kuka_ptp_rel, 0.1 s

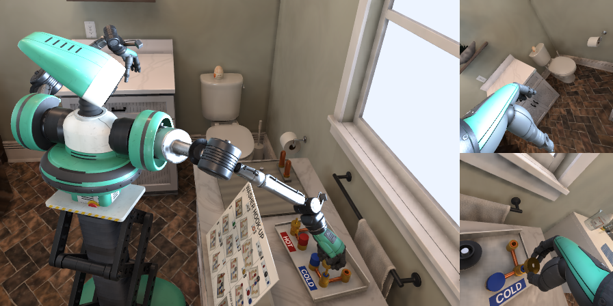R joints 62 131 -110 82 76 -35 81, -49 -817 928, 0 1 -100, -34 -94 -1, 27, tips 15 26 124, 24 69 125, 6 67 126, -10 43 56, -22 42 51. L joints 94 32 -55 104 62 -108 59, 489 82 1237, 0 0 -100, -100 0 0, 96, tips 15 12 123, 21 -106 124, 4 -106 125, -13 -107 122, -28 -104 102. Torso joints 308. Base. Camera -918 -646 1884, 81 16 -56, 22 -97 4

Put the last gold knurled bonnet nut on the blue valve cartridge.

R: PTP_REL {A1 -0.01, A2 -0.09, A3 -0.10, A4 -0.07, A5 -0.02, A6 -0.02, A7 0.03}
R: GRIP(12.1)
L: PTP_REL {A1 0.00, A2 0.03, A3 0.02, A4 0.05, A5 0.02, A6 -0.02, A7 0.02}
